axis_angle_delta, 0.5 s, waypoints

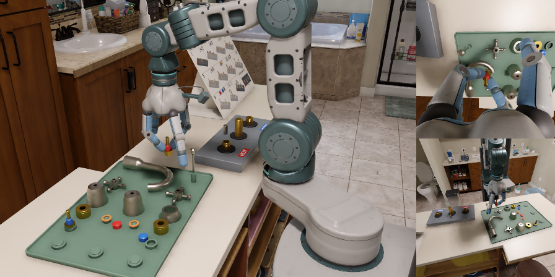R 495 -132 138, 1 0 -100, 68 73 0, 9, tips 0 -14 157, 98 0 156, 0 14 157, -98 0 156. Base. Camera 83 696 589, 31 -85 -43, -94 -34 -1

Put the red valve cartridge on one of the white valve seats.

position: -4.5 -11.8 3.0; rotation: -0.34 0.79 -0.50 0.5; gripper: 0.0; thumb: 0.0 0.6 -0.3; index: 0.1 0.0 0.0; middle: 0.0 -1.0 -0.5; ring: 0.1 0.0 0.0
base: 0.0 0.0 0.0
